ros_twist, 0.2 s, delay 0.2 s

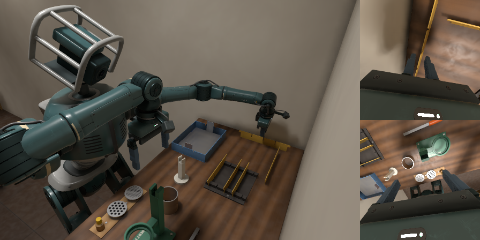R 352 -18 307, 0 0 -100, 0 -100 0, 110. L 474 656 73, -3 26 -96, 8 -96 -26, 24. Base. Camera 739 -400 741, -51 69 -51, 80 60 1

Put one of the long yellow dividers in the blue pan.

right_twist: {linear: {x: 0.000, y: 0.000, z: 0.000}, angular: {x: 0.00, y: 0.00, z: 0.00}}
right_gripper: {position: 0.110}
left_twist: {linear: {x: -0.001, y: -0.002, z: -0.008}, angular: {x: -0.01, y: 0.02, z: 0.01}}
left_gripper: {position: 0.024}
cmd_vel: {linear: {x: 0.000, y: 0.000}, angular: {z: 0.00}}
